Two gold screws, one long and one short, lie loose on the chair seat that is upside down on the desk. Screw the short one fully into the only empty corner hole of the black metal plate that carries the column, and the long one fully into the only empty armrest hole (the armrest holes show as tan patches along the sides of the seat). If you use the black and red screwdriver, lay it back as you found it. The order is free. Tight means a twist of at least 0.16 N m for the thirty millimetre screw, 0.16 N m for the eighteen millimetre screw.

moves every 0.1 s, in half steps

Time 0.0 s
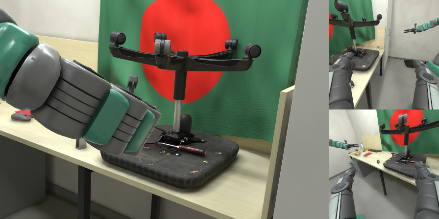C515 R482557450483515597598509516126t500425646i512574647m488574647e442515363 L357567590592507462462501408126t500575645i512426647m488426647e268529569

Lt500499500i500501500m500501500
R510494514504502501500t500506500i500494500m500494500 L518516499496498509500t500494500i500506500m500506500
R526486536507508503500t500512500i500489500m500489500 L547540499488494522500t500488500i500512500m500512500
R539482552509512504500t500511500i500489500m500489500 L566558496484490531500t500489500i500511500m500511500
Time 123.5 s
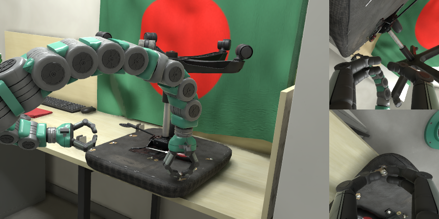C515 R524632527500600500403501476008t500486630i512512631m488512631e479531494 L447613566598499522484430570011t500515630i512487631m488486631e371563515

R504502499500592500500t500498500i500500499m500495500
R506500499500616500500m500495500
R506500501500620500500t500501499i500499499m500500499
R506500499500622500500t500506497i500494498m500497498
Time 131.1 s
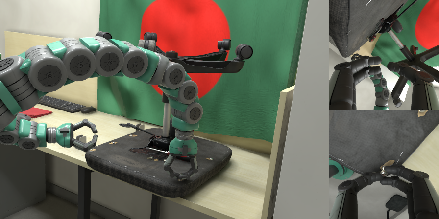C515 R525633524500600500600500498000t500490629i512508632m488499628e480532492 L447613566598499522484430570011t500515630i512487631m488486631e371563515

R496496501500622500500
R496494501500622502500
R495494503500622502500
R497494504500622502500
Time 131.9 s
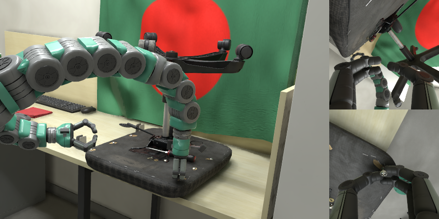C515 R523633526500600500484500401000t500491630i512507632m488499628e478533493 L447613566598499522484430570011t500515630i512487631m488486631e371563515

R503494505500614500500t500508495i500490494m500497498
R504496501500574500500t500503498i500496498m500499499
R502496498502522500500t500499500i500501500m500501500
R501494494502458500500
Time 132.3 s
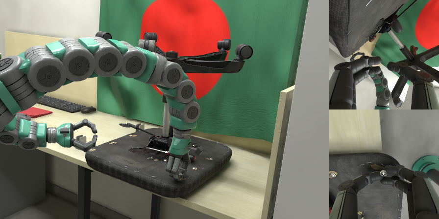C515 R523633526500600500447500415000t500489631i512508632m488500628e478532494 L447613566598499522484430570011t500515630i512487631m488486631e371563515

R502496492500408500500t500498499i500502499m500502499 L500500500
R502498492500382500500t500499499i500502499m500503500
R502500492500376500500t500496499i500505499m500508501
R502500492500376500500t500494499i500507499m500513502
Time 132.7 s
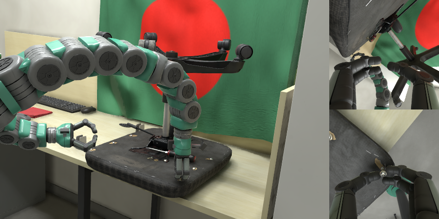C515 R524632525500600500525500403008t500484631i512512631m488505628e479532493 L447613566598499522484430570011t500515630i512487631m488486631e371563515

R502500492500378500500t500494499i500505499m500512502
R503502494500378500500t500498499
R505502497500380500500t500502500i500500499m500504501
R504502499500380500500t500503500i500499500
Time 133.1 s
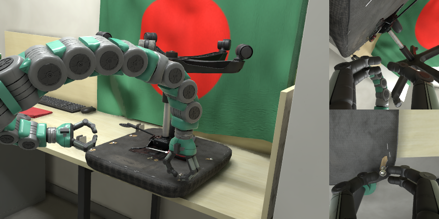C515 R524632524500600500584500446017t500481630i512516631m488514630e479531492 L447613566598499522484430570011t500515630i512487631m488486631e371563515

R506500499500378500500
R506500499500378500500
R506500501500378500500
R506500503500378498500
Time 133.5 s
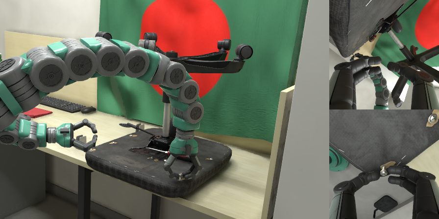C515 R525633524500600500596500529015t500483630i512515631m488515630e480532492 L447613566598499522484430570011t500515630i512487631m488486631e371563515

R505498505500378498500
R505498505500378500500
R503500505500380500500
R503500507500380500500
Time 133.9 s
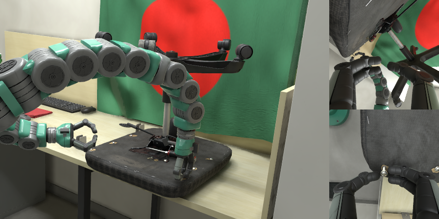C515 R526633525500600500531500595015t500483630i512515631m488515630e481533493 L447613566598499522484430570011t500515630i512487631m488486631e371563515

R501498506500386500500
R501498504500426500500
R500500502500470500500
hold
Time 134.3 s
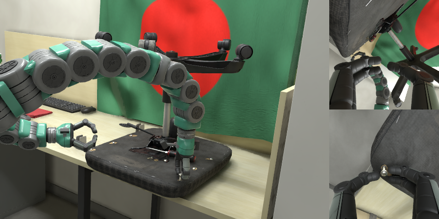C515 R526633526500600500487500599015t500483630i512515631m488515630e481533494 L447613566598499522484430570011t500515630i512487631m488486631e371563515

hold
R498498502500452500500
R497498504500404500500
R497500504500382498500
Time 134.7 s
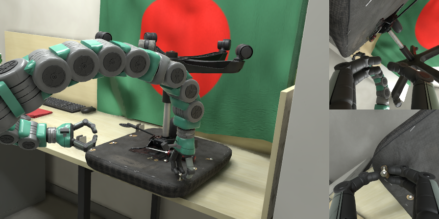C515 R526632526500600500448500585015t500483630i512515631m488515630e480533494 L447613566598499522484430570011t500515630i512487631m488486631e371563515

R497500504500380498500
R495500503500380500500
R493500503500378500500
R494500501500378500500
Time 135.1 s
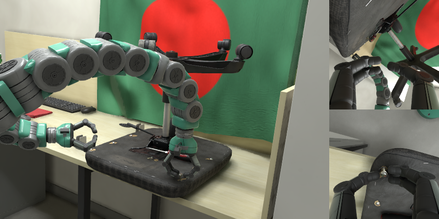C515 R525632527500600500401500516015t500483630i512515631m488515630e480532494 L447613566598499522484430570011t500515630i512487631m488486631e371563515

R494500501500386500500
R496502499500426500500
hold
hold
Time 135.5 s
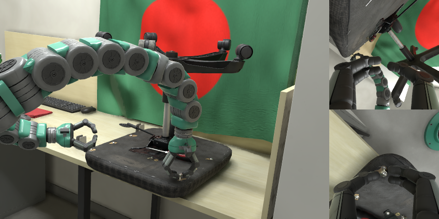C515 R524632527500600501404500473015t500483630i512515631m488515630e479532494 L447613566598499522484430570011t500515630i512487631m488486631e371563515

R500500500
hold
R500494500
R500490500
R500490500
hold
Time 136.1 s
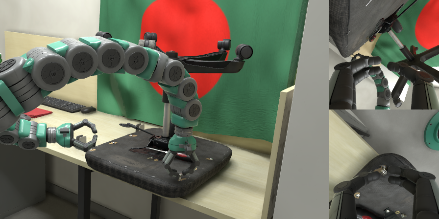C515 R524631527500600501404500474015t500483630i512515631m488515630e479531494 L447613566598499522484430570011t500515630i512487631m488486631e371563515

hold
hold
Rt500505500i500495500m500495500
R502500500498508500500
R504500501498548500500t500505500i500495500m500495500
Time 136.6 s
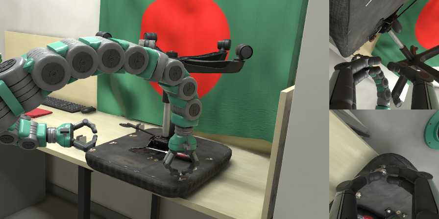C515 R525631527500600500402500478008t500487630i512511631m488511630e479531494 L447613566598499522484430570011t500515630i512487631m488486631e371563515

R504500501500592500500t500499500i500495500m500495500
R504500501500618500500i500500499m500495500
R506500501500624500500m500495500
R506500499500628500500t500502499i500499500m500500499
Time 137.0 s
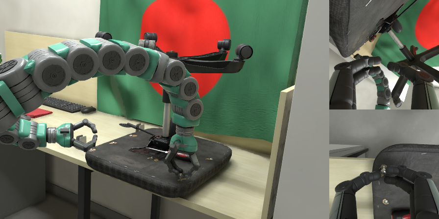C515 R525631527500600500412500547006t500486630i512511630m488506631e480532495 L447613566598499522484430570011t500515630i512487631m488486631e371563515

R507500495500628500500t500504498i500496499m500500499
R505500495500626500500
R503500493500628500500t500503499i500496499
R502502492500626500500
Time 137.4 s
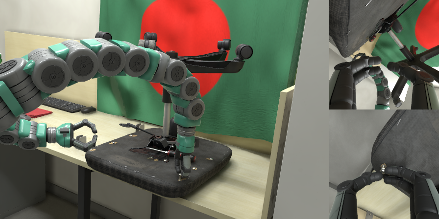C515 R526630526500600500493500600002t500489629i512509630m488506630e480532494 L447613566598499522484430570011t500515630i512487631m488486631e371563515

R500502492500622500500m500499500
R500504492498620500500
R497504493498622500500
R497504493500622500500
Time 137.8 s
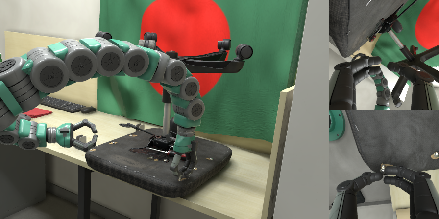C515 R526630525500600500571500570002t500489629i512509630m488506630e480532493 L447613566598499522484430570011t500515630i512487631m488486631e371563515

R495504495500622500500
R495504495500620500500
R494504497500620500500
R494504499500622500500
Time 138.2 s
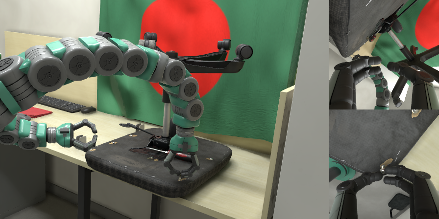C515 R525630524500600500600500504002t500489629i512509630m488506630e479531492 L447613566598499522484430570011t500515630i512487631m488486631e371563515

R494504501500622500500
R494504501498622500500
R495504503498622500500
R495504503500622500500
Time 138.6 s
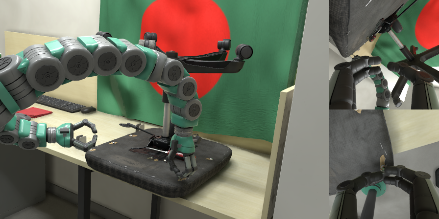C515 R524631524500600500560500420002t500489629i512509630m488506630e478531493 L447613566598499522484430570011t500515630i512487631m488486631e371563515

R497504506500622498500
R499504506500622500500
R499504506500622500500e503502507
R501504506500610500500
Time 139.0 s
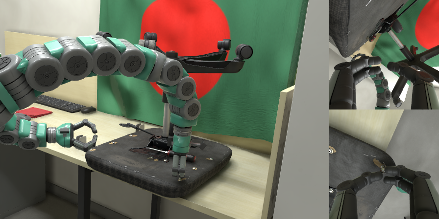C515 R523631525500600500489500401002t500489629i512509630m488506630e478531493 L447613566598499522484430570011t500515630i512487631m488486631e371563515

R502504502500568500500t500500499i500500499m500503500
R502504500500514500500t500497500i500504500m500507501
R500504498500450500500t500495501i500506501m500509501
R501502494500404500500t500495502i500507502
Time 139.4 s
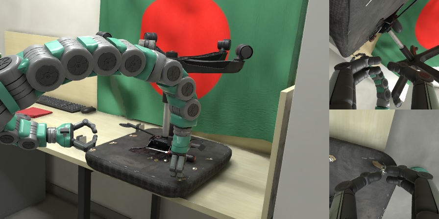C515 R523631526500600500483500401010t500485629i512513630m488513630e478531494 L447613566598499522484430570011t500515630i512487631m488486631e371563515

R501500494500384500500t500496501i500504500m500504500
R501500494500380500500t500498500i500502500
R503500494500378500500
R505500495500378500500
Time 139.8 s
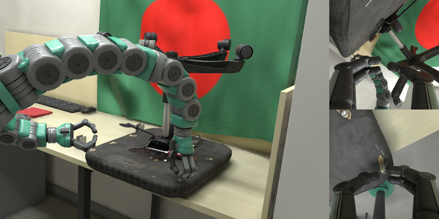C515 R524631524500600500554500416015t500483629i512516631m488515630e478531492 L447613566598499522484430570011t500515630i512487631m488486631e371563515

R504500499500378502500
R504502499500378502500
R506502499500380500500
R506500499500380500500
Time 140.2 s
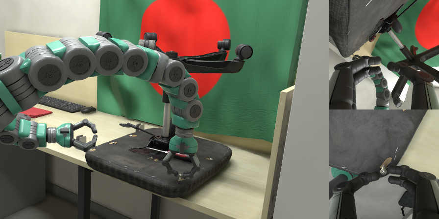C515 R525631524500600500600500496016t500483629i512516631m488515630e479531492 L447613566598499522484430570011t500515630i512487631m488486631e371563515

R506498501500380500500
R506500503500378500500
R506500503500378500500
R505500505500378500500
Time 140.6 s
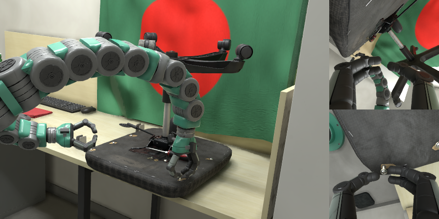C515 R526631525500600500568500573016t500483629i512516631m488515630e480532493 L447613566598499522484430570011t500515630i512487631m488486631e371563515

R503498505500380500500
R501498506500380500500
R499500506500378500500
R499500506500376500500
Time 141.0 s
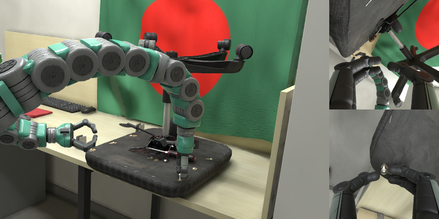C515 R526631526500600500489500599016t500483629i512516631m488515630e480532494 L447613566598499522484430570011t500515630i512487631m488486631e371563515

R499500506500374502500
R497500506500372502500
R495500503500372500500
R493500503500372500500
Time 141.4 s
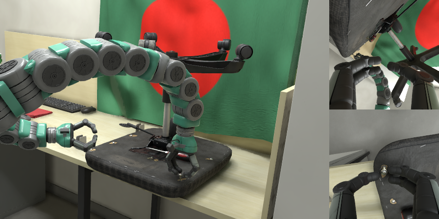C515 R526631527500600500422500563016t500483629i512516631m488515630e480532494 L447613566598499522484430570011t500515630i512487631m488486631e371563515

R493498503500374500500
R494500501500378500500
R496500499500392500500t500505500i500496500m500496500
R498500500500436500500t500506500i500495500m500495500
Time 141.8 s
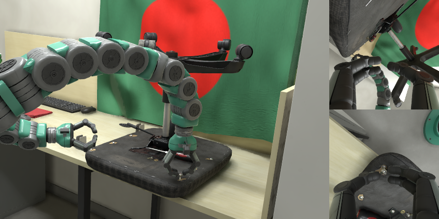C515 R524631527500600500403500477012t500485629i512514631m488513630e479531494 L447613566598499522484430570011t500515630i512487631m488486631e371563515

R500500500500492500500i500495500
R502500500500554500500t500501500i500495500m500495500
R504502501500598500500t500498500i500495500m500495500
R506502499500622500500i500501500m500495500
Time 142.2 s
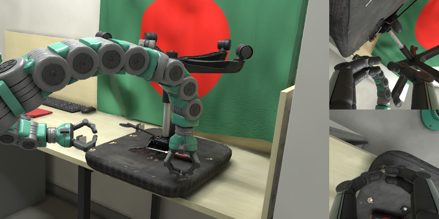C515 R525631527500600500402500519005t500486629i512510631m488508631e479531495 L447613566598499522484430570011t500515630i512487631m488486631e371563515

R506502499500628500500t500500499i500499500m500500499
R506502499500628500500t500503499i500498499m500500499
R507500497500628498500t500504499i500496499m500500499
R505500495500628498500t500503499
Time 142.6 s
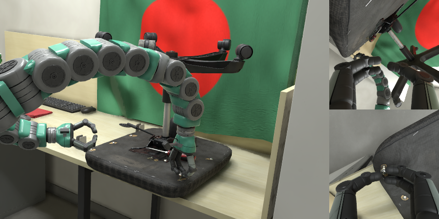C515 R526631527500600500445500583004t500488629i512510631m488507630e480532494 L447613566598499522484430570011t500515630i512487631m488486631e371563515

R503502493500626500500
R502502492500624500500m500499500
R500504492500622500500i500497499
R498504491500622500500
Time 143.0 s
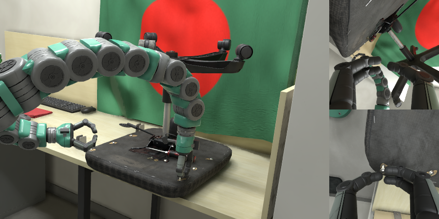C515 R527631525500600500539500592002t500489628i512509630m488506629e480532494 L447613566598499522484430570011t500515630i512487631m488486631e371563515

R498504491500622500500
R495504493500622500500
R495504495500622500500
R493504497500620500500
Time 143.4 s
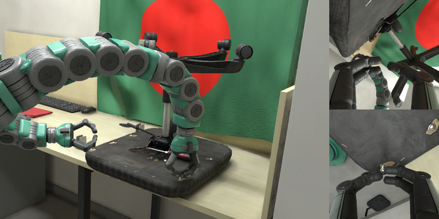C515 R526631524500600500595500531002t500488628i512509630m488506629e480531493 L447613566598499522484430570011t500515630i512487631m488486631e371563515

R493504497500620500500
R494504499500622500500
R494504501500622500500
R493504503500622500500
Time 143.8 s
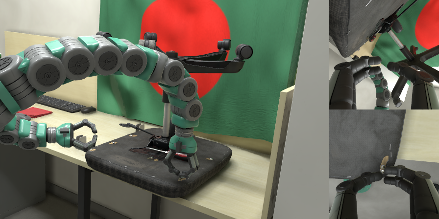C515 R524631524500600500586500448002t500488628i512509630m488506629e479531492 L447613566598499522484430570011t500515630i512487631m488486631e371563515

R493504503500622500500
R495504505500622500500
R497504506500620500500
R499504506500620500500
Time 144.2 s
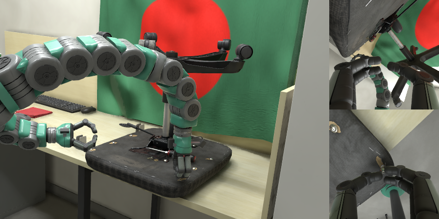C515 R523631525500600500527500404002t500488628i512509630m488506629e478531493 L447613566598499522484430570011t500515630i512487631m488486631e371563515

R501504506500622500500
R501504506500604500500i500499500
R502504502500560500500t500501500i500499500
R502504500t500499500i500501500m500501500
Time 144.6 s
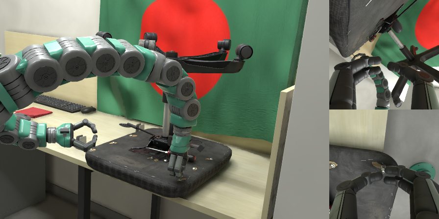C515 R523631526500600500460500408002t500489628i512509630m488506629e477532493 L447613566598499522484430570011t500515630i512487631m488486631e371563515

Rt500498500i500502500m500502500
Rt500497500i500503500m500503500
Rt500496500i500503500m500504500
Rt500495500i500504500m500504500
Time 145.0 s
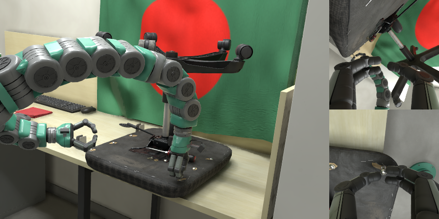C515 R524631526500600500460500408009t500485628i512512630m488509629e477532494 L447613566598499522484430570011t500515630i512487631m488486631e371563515

hold
R500500500500496500500t500499501m500505501
R498500498500460500500i500502501
R499500496500416500500
